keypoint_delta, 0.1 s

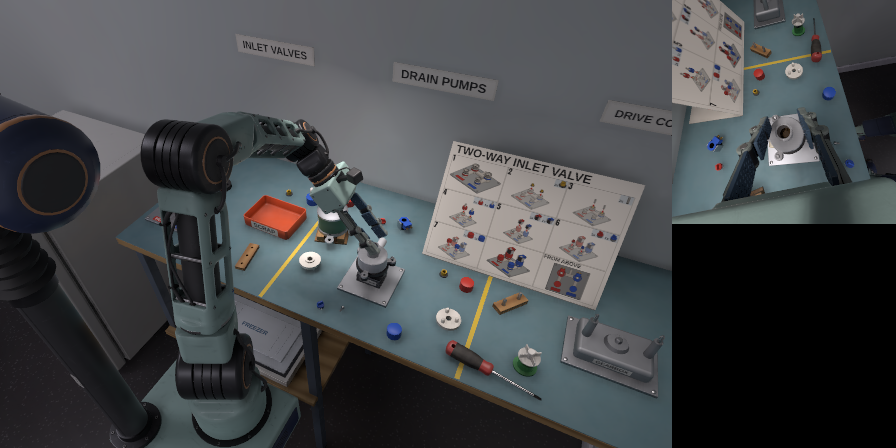R 72 711 728, 58 79 -22, -35 0 -93, 47. Base. Camera 868, -1 68 74, 100 2 0

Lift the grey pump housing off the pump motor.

R493524509497500496503500507 B500500500
